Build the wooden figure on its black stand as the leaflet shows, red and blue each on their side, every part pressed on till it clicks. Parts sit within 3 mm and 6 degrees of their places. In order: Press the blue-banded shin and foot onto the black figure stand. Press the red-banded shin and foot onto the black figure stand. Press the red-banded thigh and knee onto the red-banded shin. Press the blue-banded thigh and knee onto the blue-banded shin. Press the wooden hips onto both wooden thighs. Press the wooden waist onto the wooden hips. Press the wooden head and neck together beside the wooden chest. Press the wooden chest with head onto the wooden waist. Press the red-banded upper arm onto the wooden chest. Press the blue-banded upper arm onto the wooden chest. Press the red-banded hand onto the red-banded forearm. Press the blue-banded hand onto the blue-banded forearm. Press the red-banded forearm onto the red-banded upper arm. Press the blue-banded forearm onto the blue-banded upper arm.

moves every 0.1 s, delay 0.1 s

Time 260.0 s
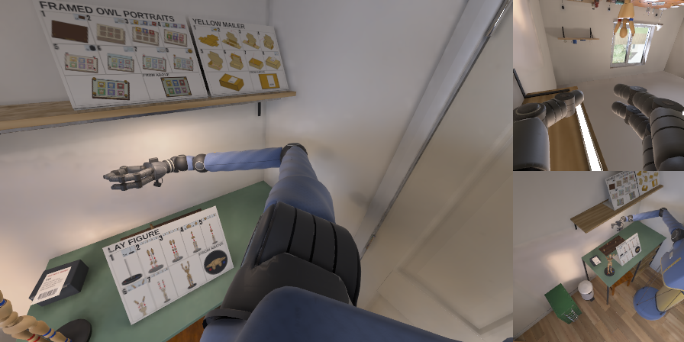C533 R375587378440481423579497439044t500466677i515532678m485532679e543586416 E428532

hold
hold
E503501
E520505
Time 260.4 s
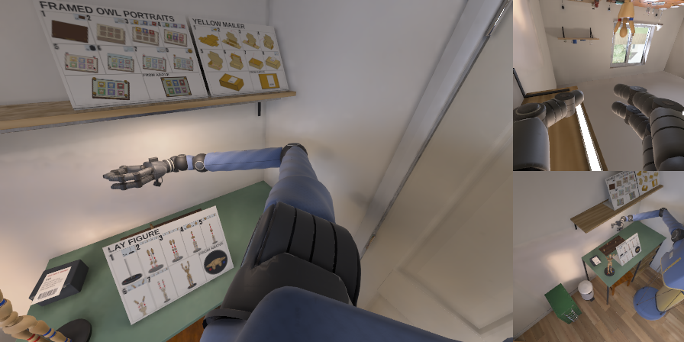C533 R375588378440481423579497439044t500466677i515532678m485532679e543586417 E428532

E549512
E584520
E613526
E630530
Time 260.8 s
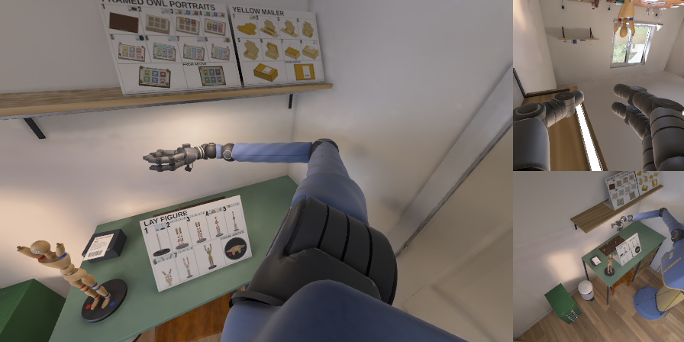C536 R421586406421481442559497420044t500466677i515532678m485532679e593585397 E444536

E631530
E616527
E586520
hold
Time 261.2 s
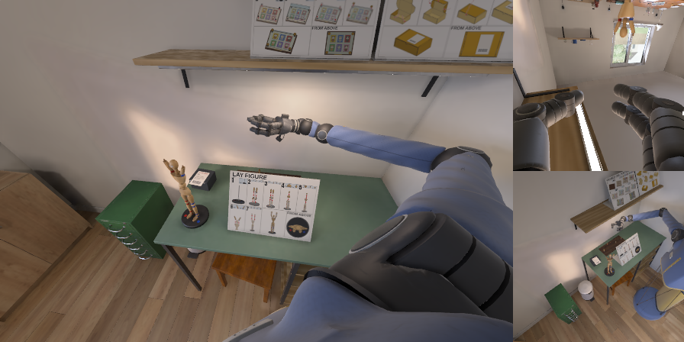C543 R516584423403481488513497401044t500466677i515532678m485532679e663583331 E473542

hold
hold
hold
hold
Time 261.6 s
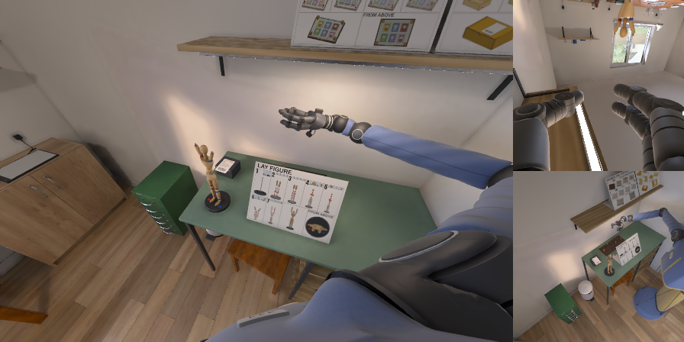C544 R532583421402481496505497400044t500466677i515532678m485532679e670582318 E478544

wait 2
R498501497499498500500t500507500i500493500m500494500
R497505496498496500500t500511500i500489500
R496511495496493500500i500495500m500494500
R495516494493491501500t500505500i500494500m500494500
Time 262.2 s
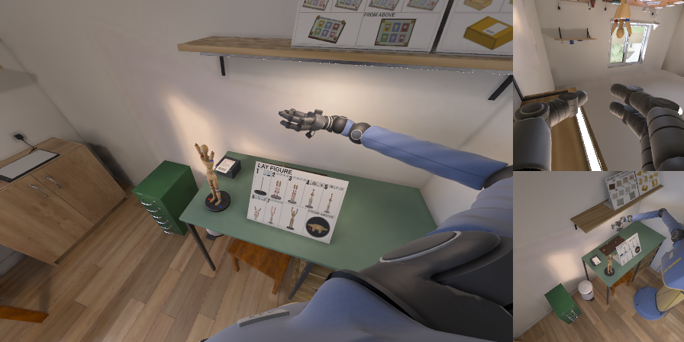C544 R531585420402481492509495401031t500473677i515525678m485528679e670584319 E478544

R492526493491488500500i500498499m500497499
R490533493490486498500t500505498i500493498m500494498
R489537496490488494500t500502499i500498499m500498499
R489540498491492490500t500506498i500496499m500495499
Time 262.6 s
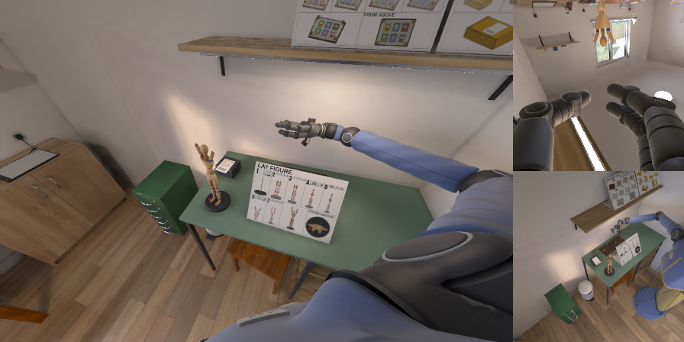C544 R528600418405480477527479406020t500479675i515520677m485522677e662595326 E478544

R492538502494497486500t500509497i500494498m500493498
R494537504495500482500
R499534508496503478500t500495502i500503501m500502501
R502533509497505475500
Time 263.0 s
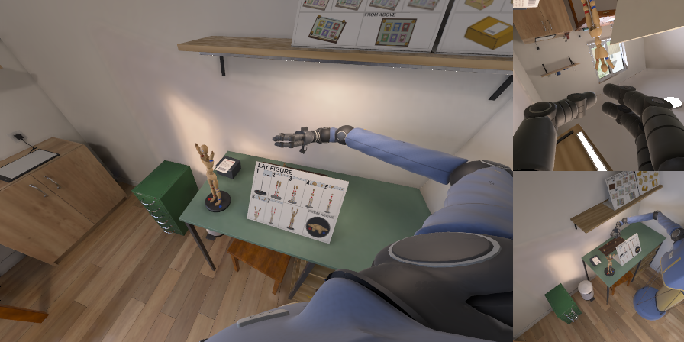C544 R525617420403500477522464409008t500486673i515516676m485516676e660588332 E478544

R507530510497506474500
R509529510496507473500
R514528510496508473500i500501501
R516527509495508474500
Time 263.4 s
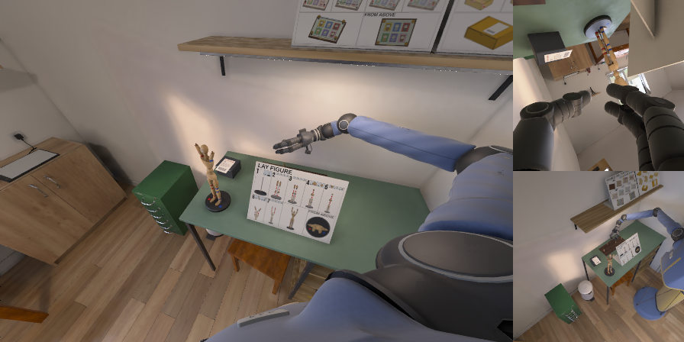C544 R530631425407533485498455411021t500477676i515521678m485521678e661579335 E478544

R519526509494509475500
R521526508494509476500
R524525506494509478500
R525524506493510479500
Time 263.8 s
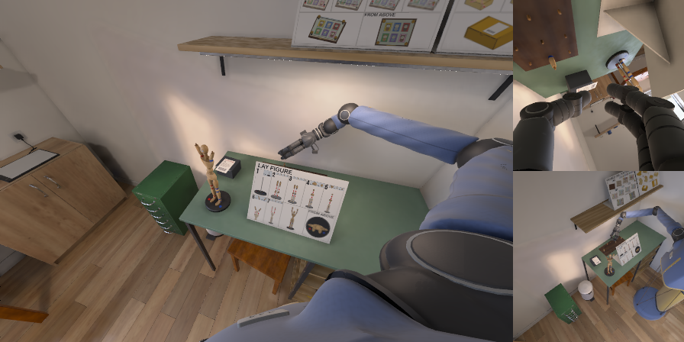C544 R540644429421561492471451418022t500477676i515522678m485521678e659576337 E478544

R527524505493511480500
R529524504494511480500
R530523503495512481500
R531524502496514482500
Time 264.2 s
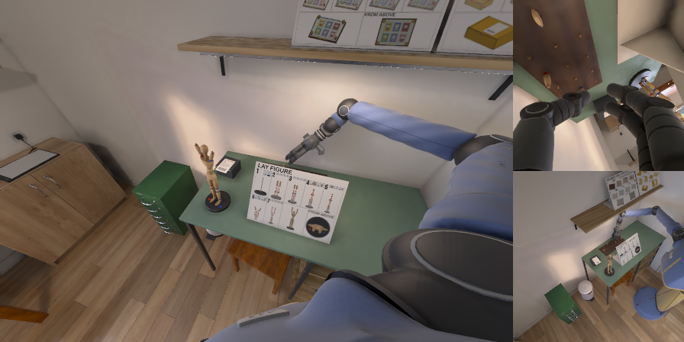C544 R551654431437578496448454428022t500477676i515522678m485521678e658575339 E478544

R531523501497515483500
R532522501499516484500
R527518500501514486500
R522515499503512488500
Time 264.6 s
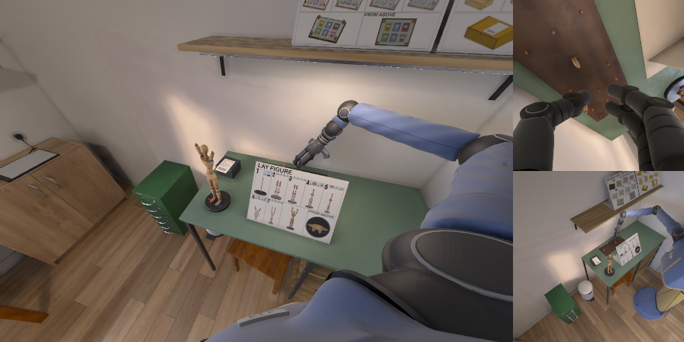C544 R565664432457590504425466444022t500477676i515522678m485521678e660574338 E478544

R515510499503509491500
R509506499502506495500
R504501499501503497500
R501499499
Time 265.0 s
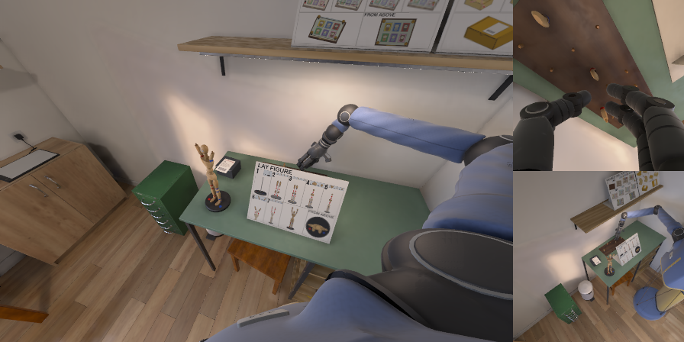C544 R572669433468594511415477452022t500477676i515522678m485521678e661573335 E478544

hold
hold
R498500498500499500500
R496502497
R495509497500498501500
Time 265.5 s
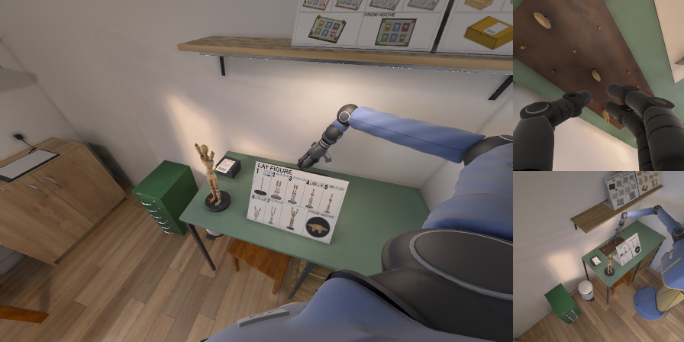C544 R571669432468594511416477451022t500477676i515522678m485521678e661574336 E478544

R495515497
R497523498500499500500
R498526498
R499525499
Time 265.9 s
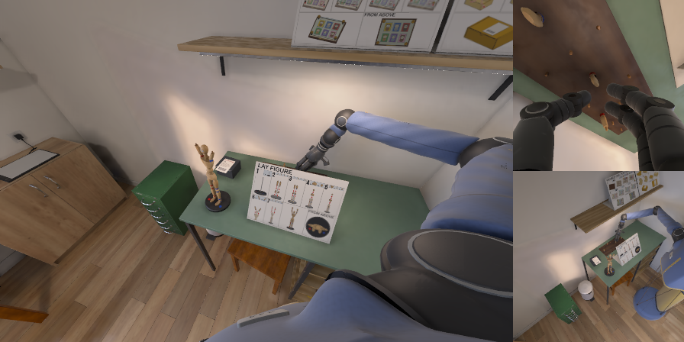C544 R570676432467594510417476450022t500477676i515522678m485521678e660576337 E478544

R499520499
R500514498
R500507498
hold
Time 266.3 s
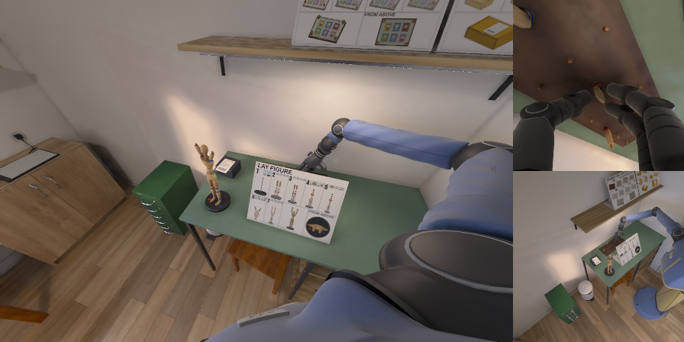C544 R570686432467594510417476450022t500477676i515522678m485521678e659579337 E478544

hold
hold
R499499499t500505500i500495500m500496500
hold
